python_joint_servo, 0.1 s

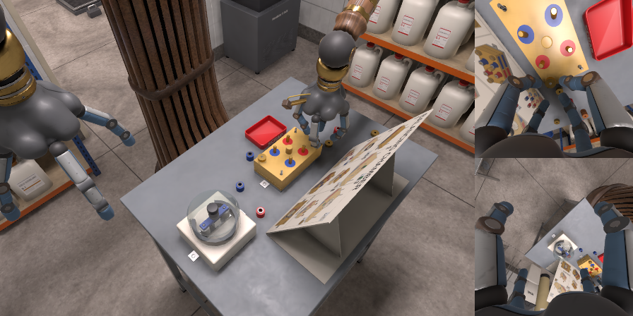R joints 107 106 -84 117 107 -88 -73, 414 -628 372, 0 0 -100, 10 99 0, 195, tips 0 -110 179, 109 0 179, 0 109 179, -109 0 179. L joints 16 96 -115 102 -88 64 -84, 593 -48 102, -2 -1 -100, -98 -19 2, 55, tips 0 28 179, 34 -15 181, -18 -47 184, -28 0 179. Torso joints 401. Base. Camera 867 -688 816, -43 46 -78, 76 64 -5
right.servo_j([1.861, 1.858, -1.462, 2.042, 1.872, -1.534, -1.277])
right.gripper.move(0.195)
right.move_thumb(0.000, -0.110, 0.179)
right.move_index(0.109, 0.000, 0.179)
right.move_middle(0.000, 0.109, 0.179)
right.move_ring(-0.109, 0.000, 0.179)
left.servo_j([0.275, 1.681, -1.999, 1.785, -1.533, 1.123, -1.473])
left.gripper.move(0.055)
left.move_thumb(0.000, 0.028, 0.179)
left.move_index(0.034, -0.015, 0.181)
left.move_middle(-0.018, -0.047, 0.184)
left.move_ring(-0.028, 0.000, 0.179)
torso.move(0.401)
base.move(0.000, 0.000, 0.000)

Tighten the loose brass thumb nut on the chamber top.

right.servo_j([1.869, 1.857, -1.459, 2.046, 1.872, -1.534, -1.280])
left.servo_j([0.335, 1.711, -1.995, 1.805, -1.515, 1.134, -1.408])
left.gripper.move(0.045)
left.move_thumb(0.000, 0.028, 0.178)
left.move_index(0.030, -0.005, 0.180)
left.move_middle(-0.007, -0.033, 0.181)
base.move(0.000, 0.000, 0.001)
